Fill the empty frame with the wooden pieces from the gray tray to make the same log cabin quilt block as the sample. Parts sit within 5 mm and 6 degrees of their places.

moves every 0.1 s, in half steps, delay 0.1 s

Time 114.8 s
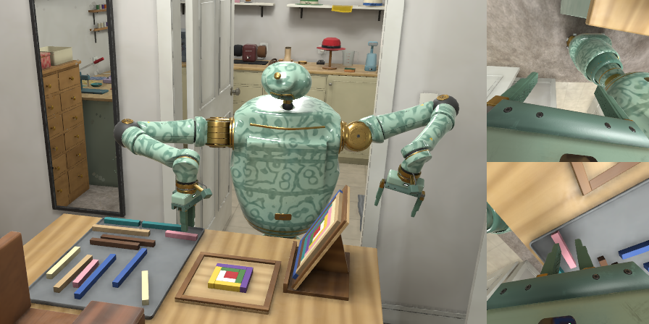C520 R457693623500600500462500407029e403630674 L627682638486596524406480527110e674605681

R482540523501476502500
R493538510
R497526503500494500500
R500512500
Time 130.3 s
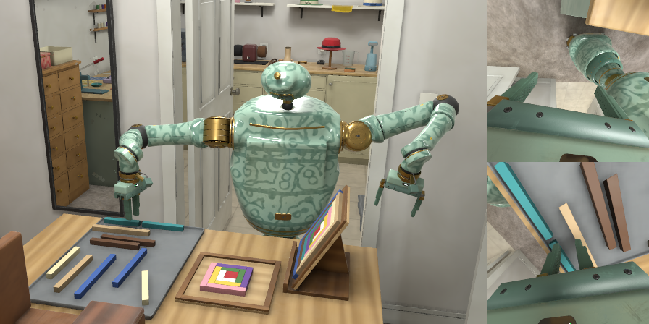C520 R408692643500600499464500407029e408647717 L627682638486596524406480527110e674605681

R454534544503470501500e522534536
R475542524503480501500e516532517
R491536508501490502500
R497522503
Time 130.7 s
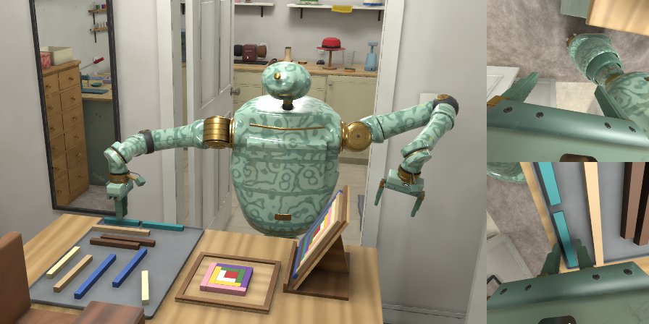C520 R400699651500600500482500402029e412654721 L627681638486596524406480527110e674605681

R501510502
hold
hold
hold
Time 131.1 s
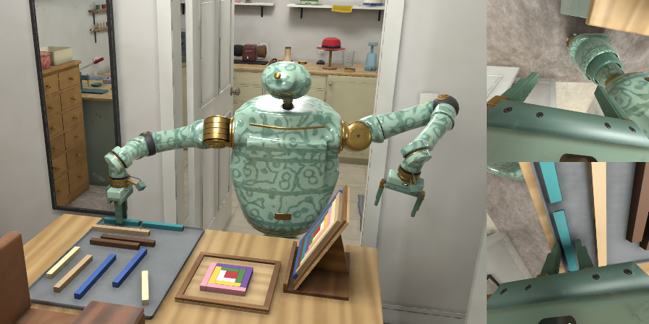C520 R400701651499600500482500402029e412654722 L627682638486596524406480527110e674605681

R498498501500500500481
hold
R500500500
hold
R501488502
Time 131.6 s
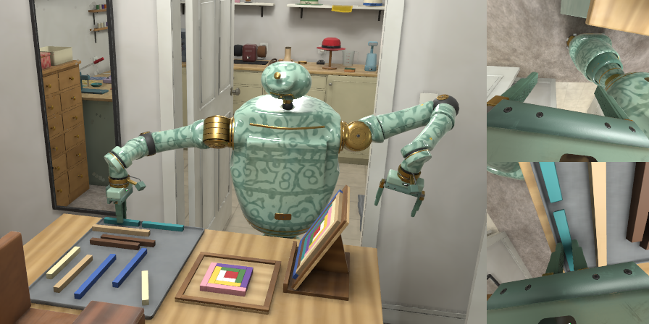C520 R399701651499600501482500402017e412654722 L627682638486596524406480527110e674605681

R501466502500500500493
R515450489
R543444468e478468470
R570458450
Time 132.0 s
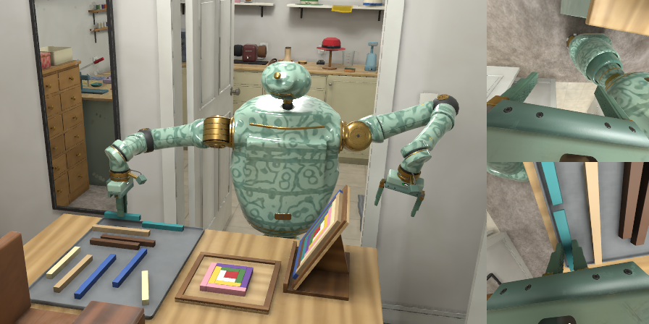C520 R403692648499600500482500402017e410649719 L627682638486596524406480527110e674605681

R583476440
R591492434
R593498433499502498500
R593500433
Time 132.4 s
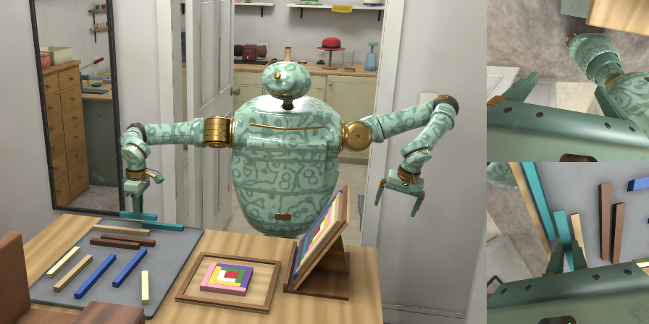C520 R421690635498600501482501402017e404640704 L627682638486596524406480527110e674605681

R595498432
R595498432
R593500433
R592500431e516452382
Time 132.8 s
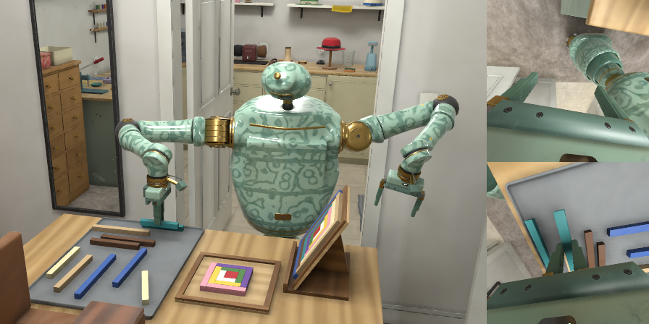C520 R440689621498600501482500402017e402630681 L627682638487596524406480527110e674605681

R592500431e527450381
R592498431e537454385
R592498431e548462390
R594498430499502498500
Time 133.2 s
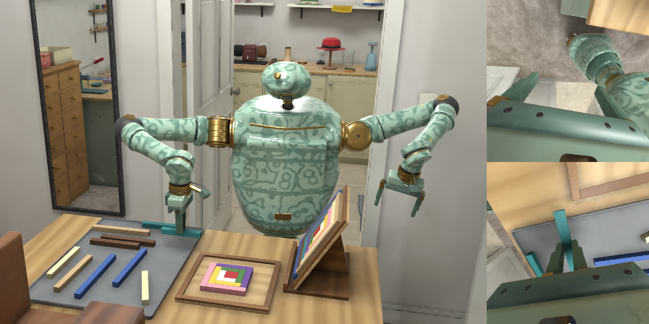C520 R457690609498600501482500402017e407623663 L627682638487596524406480527110e674605681

R594498430
R594500430
R592498431
R590502432
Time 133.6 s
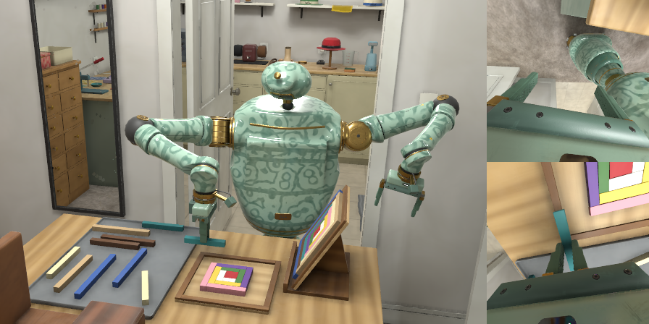C520 R479690593499600502481501402017e425617636 L627682638487596524406480527110e674605681

R589506433
R574516444
R550524460
R527522477
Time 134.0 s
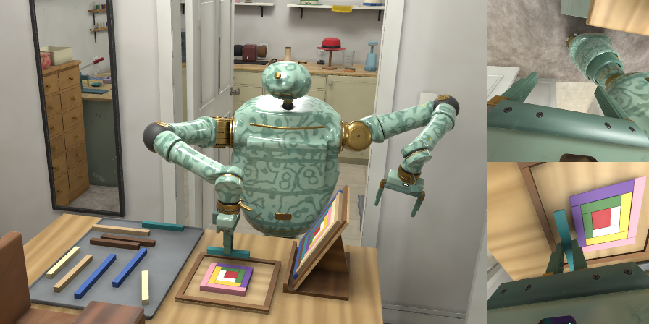C520 R494693582499600501481501402017e440619624 L627682638486596524406480527110e674605681

hold
R501502497497502499500
hold
hold
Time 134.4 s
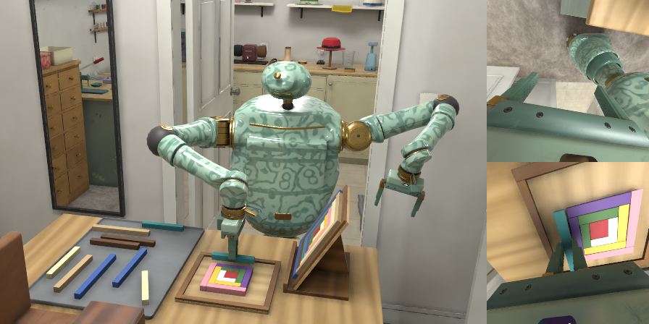C520 R496694580500600500480500402017e441620623 L627682638486596524406480527110e674605681

R500508500498498501500
R500516500
R500520500
R499518498
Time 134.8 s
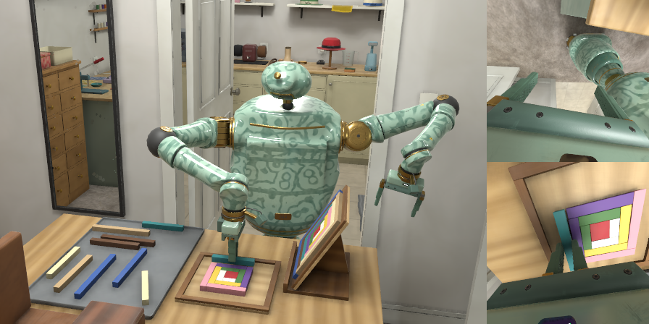C520 R496697580499600499481499402017e441622623 L627682638486596524406480527110e674605681

R499514498
R499508498
hold
hold
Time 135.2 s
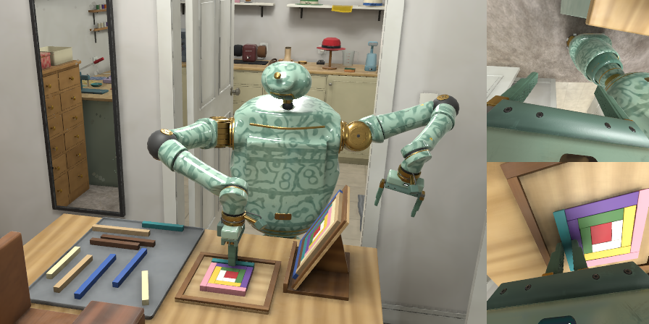C520 R495699580499600499481499402017e441623622 L627682638486596524406480527110e674605681

hold
R500500500500500500512
hold
hold
hold
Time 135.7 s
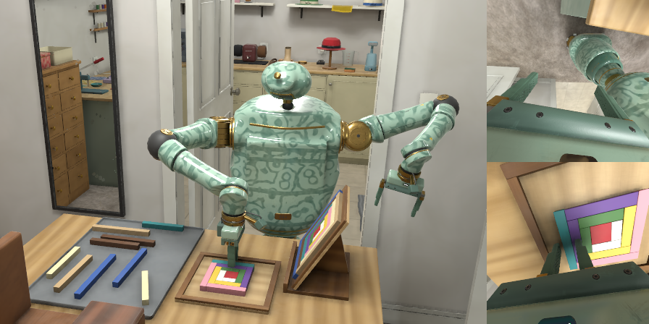C520 R495699580499600499481499402029e441623622 L627682638486596524406480527110e674605681

R498494501
R495478504
R485464515e482472514
R461464541e454468535
R439474564
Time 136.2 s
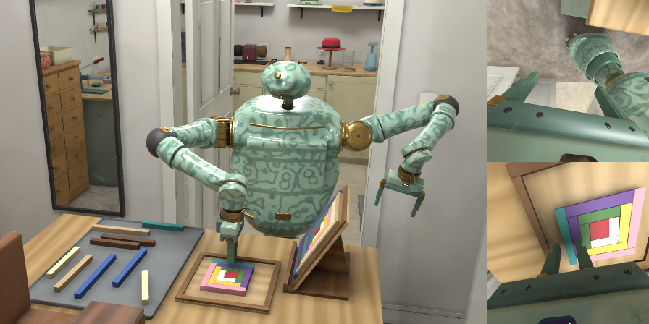C520 R493694582499600499481499402029e437619626 L627682638486596524406480527110e674605681

R425486574
R423496578
R423498578
R423500579
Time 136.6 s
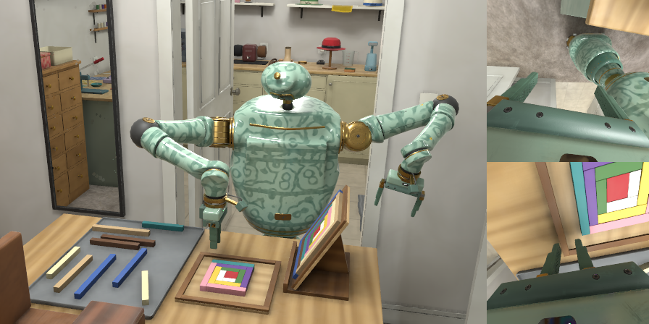C520 R480692595500600499481498402029e424618637 L627682638486596524406480527110e674605681

R423500579
R422500580
R423500579
R423500578503500501500
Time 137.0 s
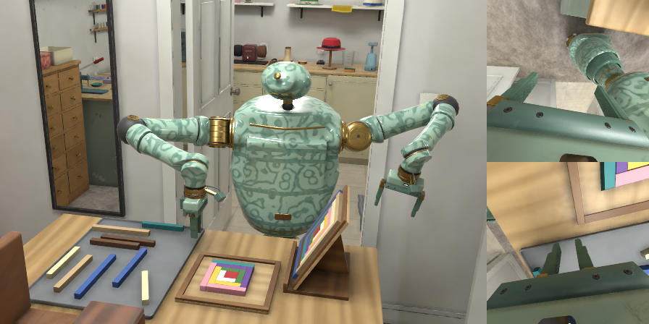C520 R462692613500600499481498402029e407623662 L627682638486596524406480527110e674605681

R421500578
R423500578
R423500579
R424502577
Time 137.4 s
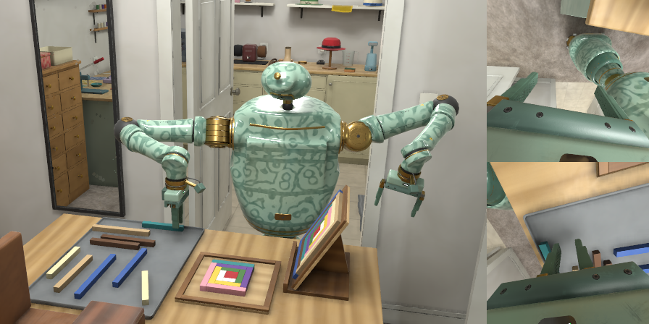C520 R447692629500600499481499402029e402634689 L627682638486596524406480527110e674605681

R425508574e517564624
R435516566
R456530545
R475540524
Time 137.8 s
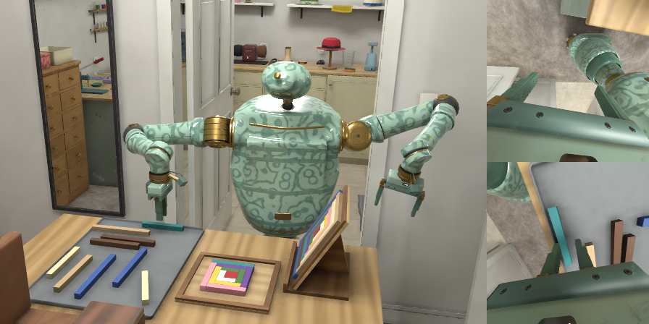C520 R433694643500600499481499402029e406645711 L627681638486596524406480527110e674605681

R491538508
R495526504
R499512503
hold
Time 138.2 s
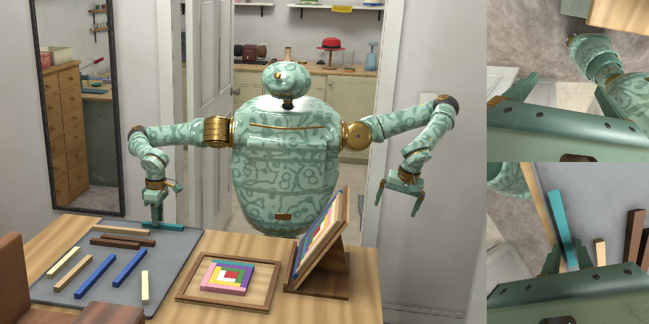C520 R431701645499600500481500402029e407646713 L627682638486596524406480527110e674605681

hold
R500500500500500500481
hold
hold
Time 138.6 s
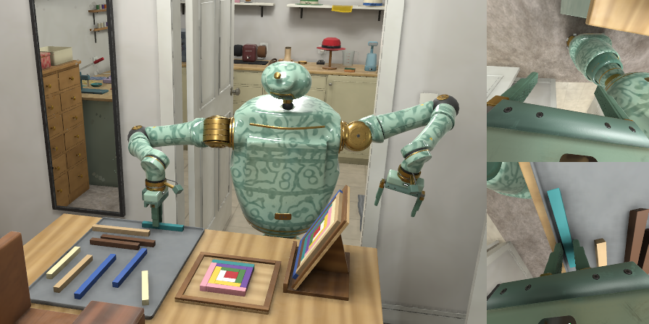C520 R431701645499600500481500402017e407646713 L627682638486596524406480527110e674605681

hold
R500498500
R500484500500500500493
R500464500e498496496
R514450487500510500500e491484474
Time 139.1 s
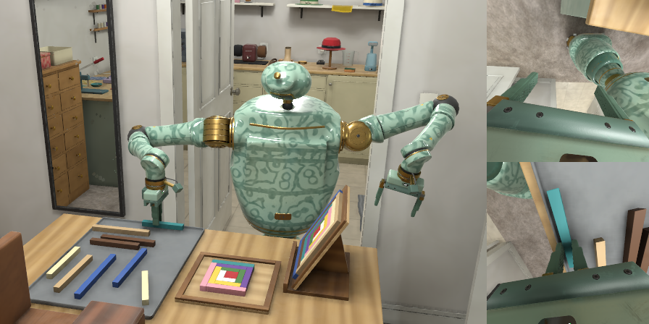C520 R431698645499600500481500402017e406646713 L627682638486596524406480527110e674605681

R534448468502524499500e480466439
R554460448502532499500
R565480439502536499500
R569492433500538500500
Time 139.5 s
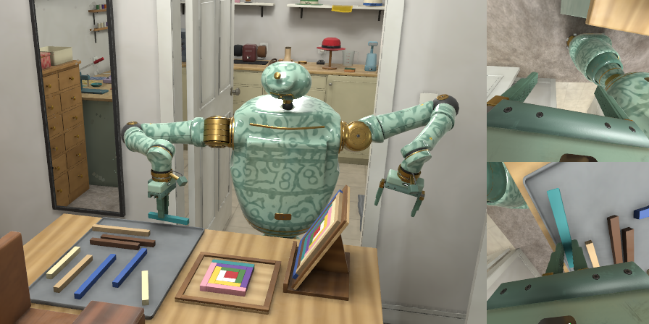C520 R438690637499600501464500407017e403639702 L627682638486596524406480527110e674605681

R571498432499540498500
R571500432497538499500
R571498432497538499500
R572498429499538498500
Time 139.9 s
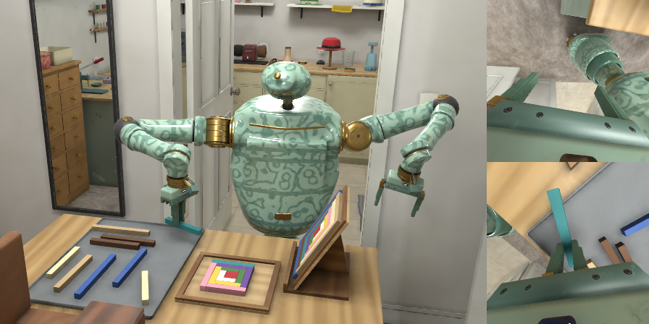C520 R455689621499600501437500422017e404626671 L627682638487596524406480527110e674605681

R570500430499538498500
R570500430497540499500e550462400
R571498432497540499500
R571498432497538499500
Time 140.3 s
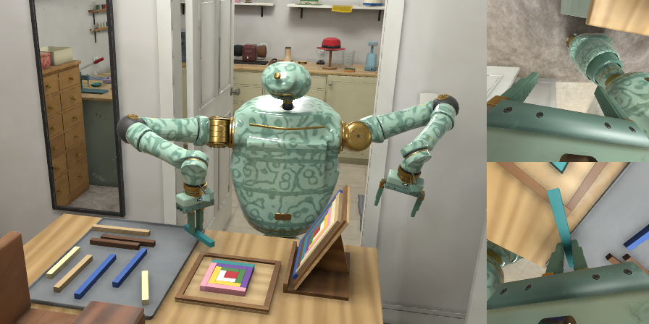C520 R469689607499600501418500443017e414618649 L627682638487596524406480527110e674605681

R572500429497538499500
R570500430497538499500
R568498431499538498500
R570498430499538498500
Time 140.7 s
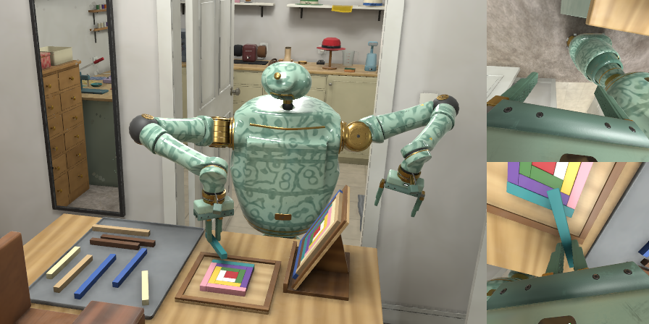C520 R484689592500600501405500467017e429615633 L627682638487596524406480527110e674605681

R570498430497538499500
R570500430497540499500
R569500428497540499500
R567502429497538499500
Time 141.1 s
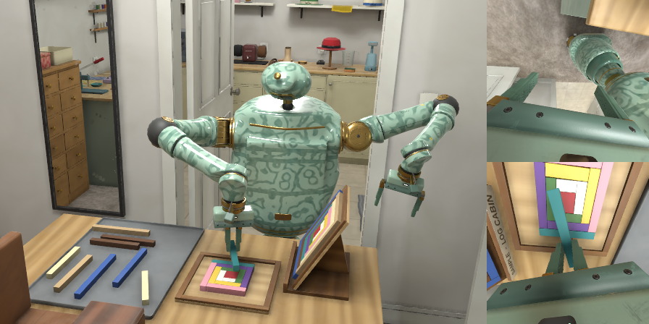C520 R499690578500600502400500495017e446614622 L627682638487596524406480527110e674605681

R568508431497538499500
R556516443497532499500
R535524461497522499500
R516520478496512500500
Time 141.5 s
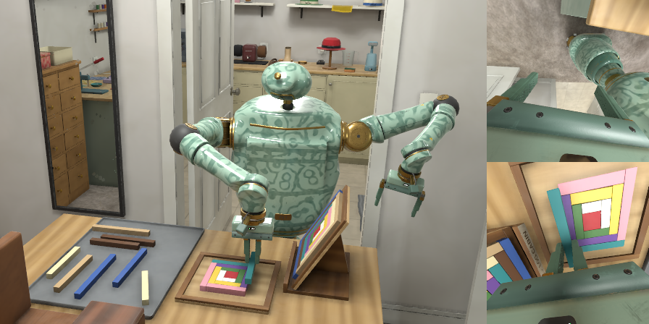C520 R511693567501600501402501517017e461618615 L627682638486596524406480527110e674605681

R505510491
R499500498498502501500
hold
hold
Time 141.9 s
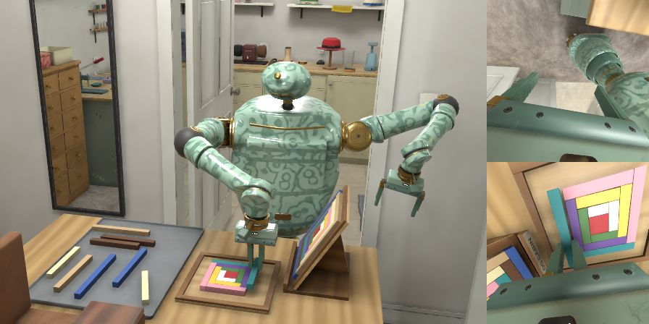C520 R512694566501600500402500520017e462619615 L627682638486596524406480527110e674605681

R497504499
R497512499500498500500
R498518501
R498520501
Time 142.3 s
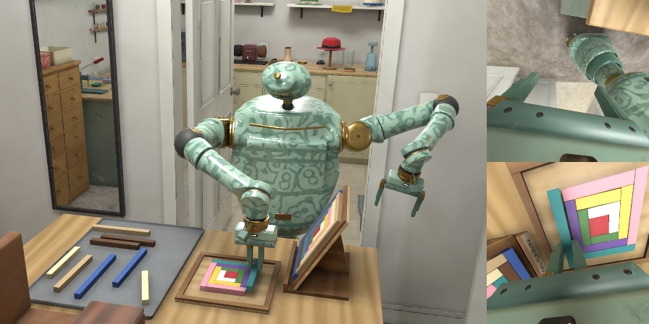C520 R511696565501600500402500519017e462620614 L627682638486596524406480527110e674605681

R498518501
R498510501
hold
R499500503
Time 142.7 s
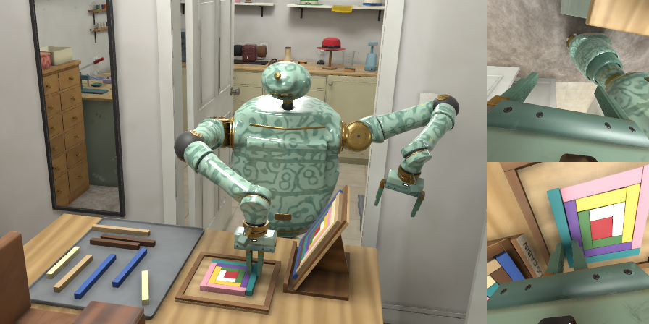C520 R511699566500600500402500519017e462622614 L627682638486596524406480527110e674605681

hold
hold
R498498501500500500512
hold
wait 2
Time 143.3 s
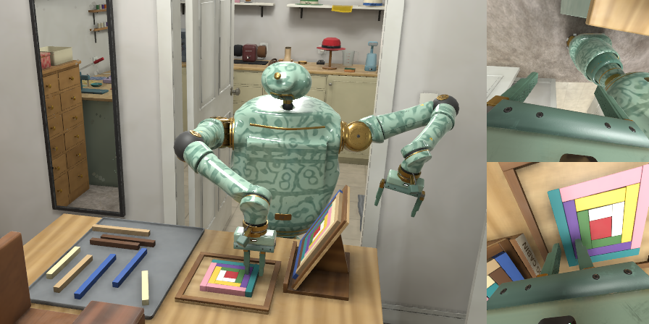C520 R511699566500600500402500519029e462622614 L627682638486596524406480527110e674605681

hold
R496486500
R487466499500498500500
R456460495500492500500
R419470490500488500500e447484519
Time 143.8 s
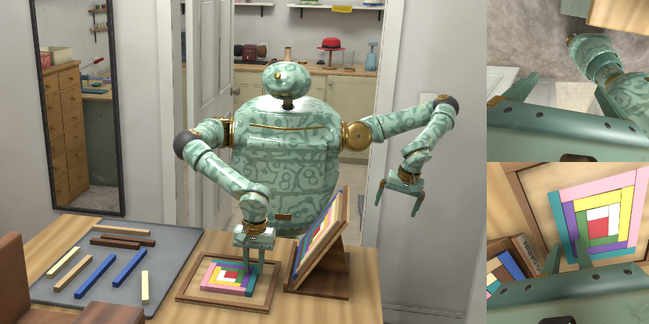C520 R509695565501600500402500518029e459619615 L627682638486596524406480527110e674605681

R394484487500486500500
R388494488500484500500
R383498488501484502500
R387500486501484502500
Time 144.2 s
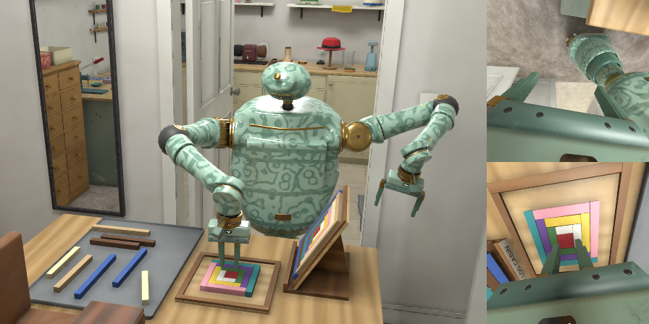C520 R487692563501600500400501507029e445620621 L627682638486596524406480527110e674605681

R387498486500484500500
R387498486500484500500
R385500487499486503500
R385500487499486503500e472512516
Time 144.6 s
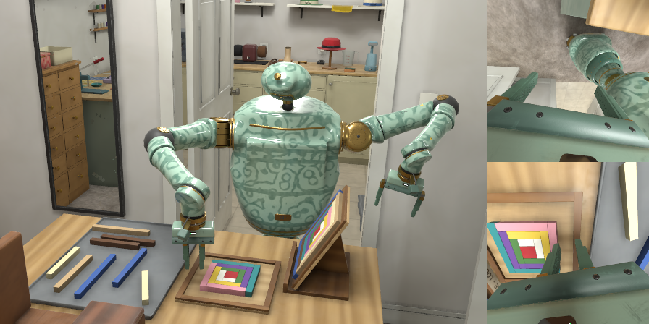C520 R463692560501600501400501495029e436623626 L627682638486596524406480527110e674605681

R390502487500486500500e480512513
R393506486500484500500
R417520490499486503500
R445536494499490503500
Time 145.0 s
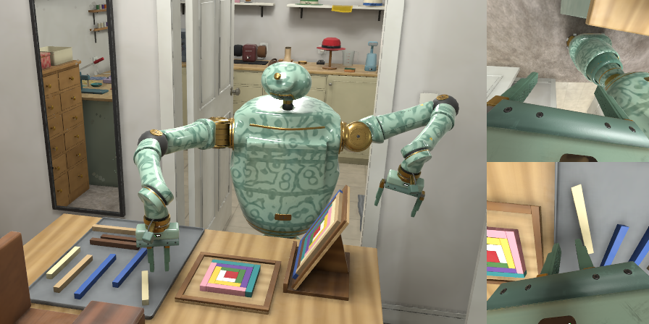C520 R441693557501600501401501485029e432627628 L627682638486596524406480527110e674605681

R475540498
R493534499
R500520500
hold
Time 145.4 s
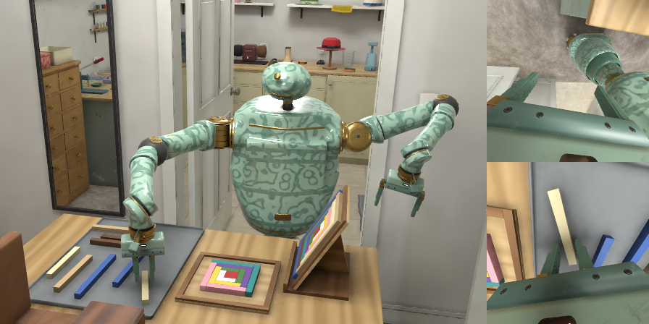C520 R436701556500600501402500482029e433632627 L627682638486596524406480527110e674605681

hold
hold
R500498500500498500481
hold
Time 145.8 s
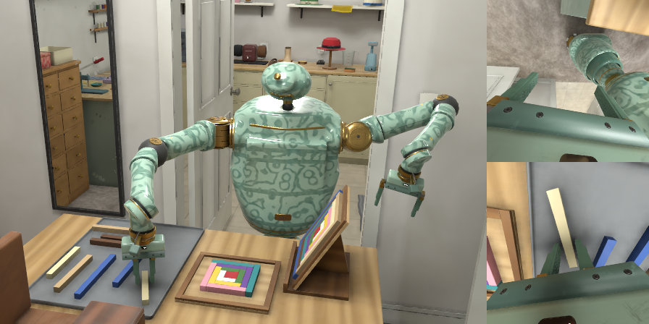C520 R436701556500600500402500481016e433632627 L627682638486596524406480527110e674605681

R500500500500500500500
hold
R501492502500500500493
R501472502
R500452500
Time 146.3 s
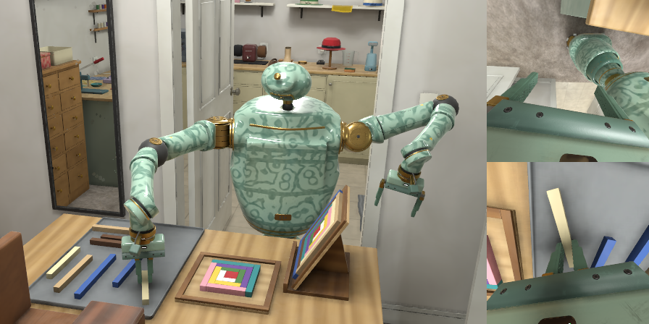C520 R436699556500600500402500481017e433631627 L627682638486596524406480527110e674605681

R500444500
R501452502
R499472503
hold
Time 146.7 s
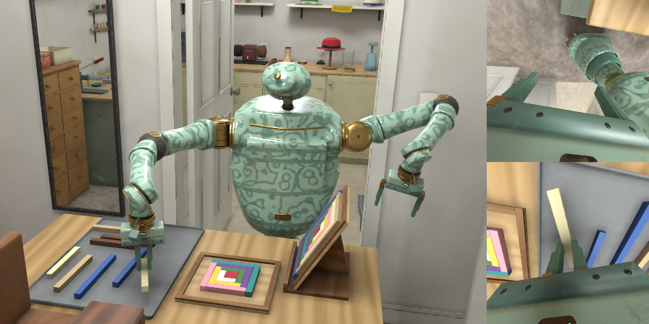C520 R436690557500600500402500481017e432627628 L627682638486596524406480527110e674605681

hold
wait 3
R502500499
hold
hold
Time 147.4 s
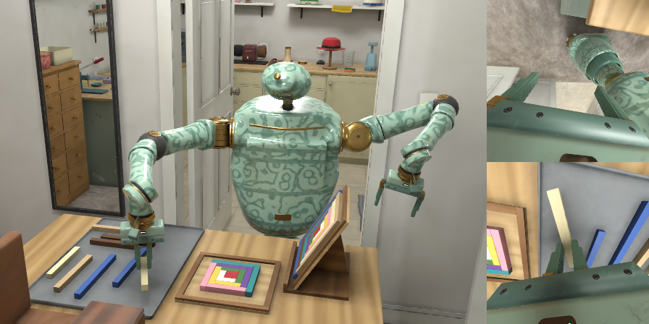C520 R436690556500600501402500481017e432627628 L627682638486596524406480527110e674605681

hold
B500499502
B501491513
B503479530
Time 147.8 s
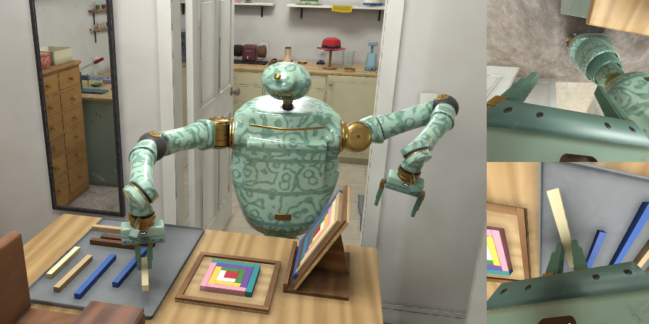C520 R437690555500600500402500480017e432627626 L627682639486596524405480525110e673605683

B505468547
B506460559
B506456565
R501498502 B506459560
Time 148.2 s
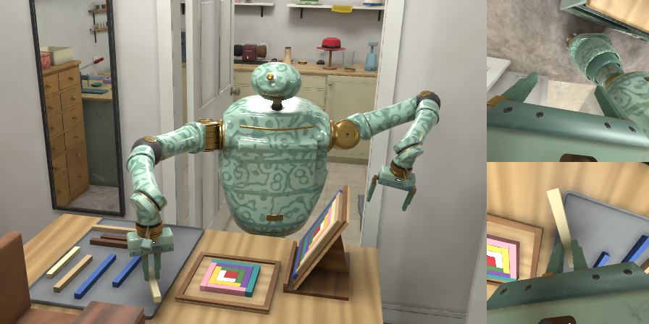C520 R446690539500600501406500465017e431627609 L621682651483596521403480510110e660605702

B505465552
B503476535
B501489516
hold
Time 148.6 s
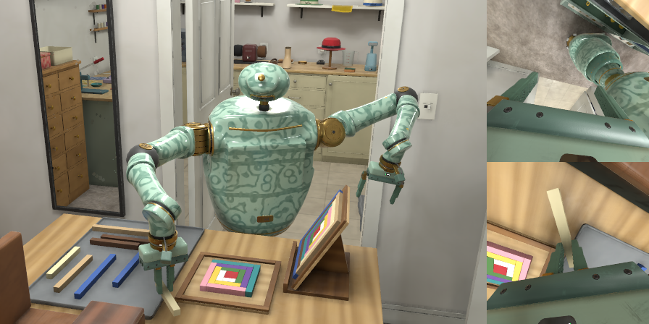C520 R454690528500600501411500455017e431627596 L616681659481596519402480500110e649605714

hold
hold
hold
hold
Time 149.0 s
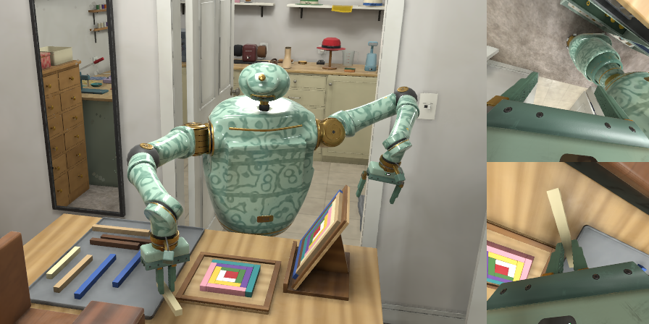C520 R454690529500600500411500455017e431627596 L616682659480596519402480500110e649605714

hold
R513498508500490500500
R528498516500478500500
R541498523500468500500
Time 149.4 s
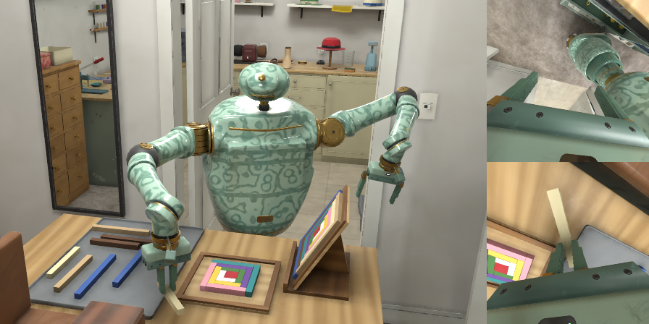C520 R457690530500600500414500448017e430626597 L616682659480596519402480500110e649605714

R546498524500462500500
R548500526500460500500
R548500528500460500500
R548498528502460500500
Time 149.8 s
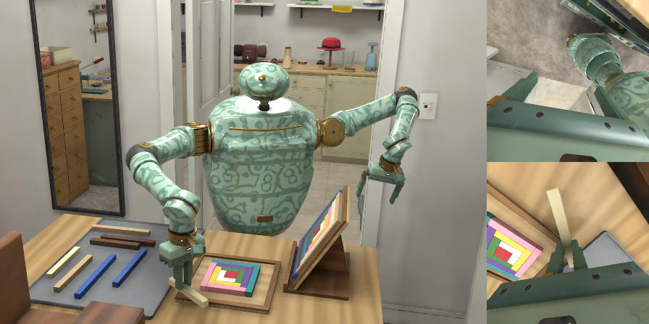C520 R467690535499600500432499427017e430626597 L616682659480596519402480500110e649605714

R550498527502460500500
R552500527500460498500
R552504527500460498500
R548506526500460500500
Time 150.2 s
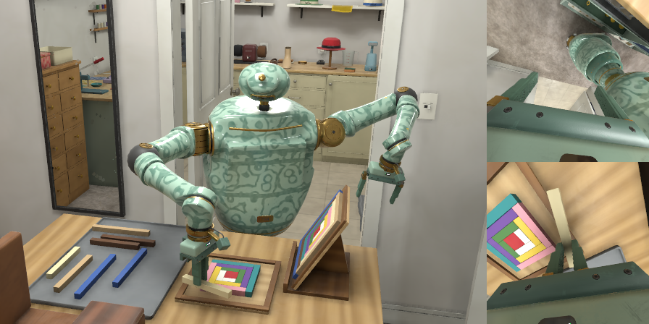C520 R477690541500600500456500410017e432627596 L616682659480596519402480500110e649605714

R548510526500462500500
R537518521500468500500e513504494
R526522515502476500500
R513514508502486500500
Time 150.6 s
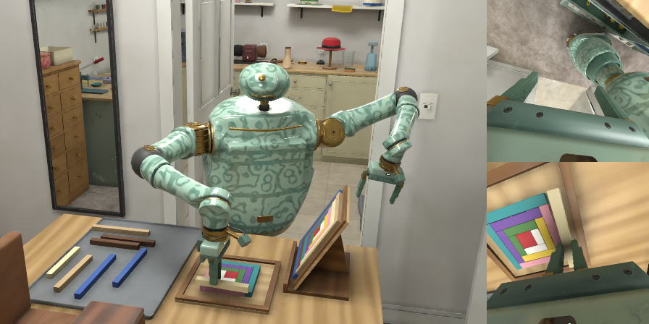C520 R485694545499600500478500402017e435628595 L616682659480596519402480500110e649605714

R505504503500496498500
hold
hold
hold
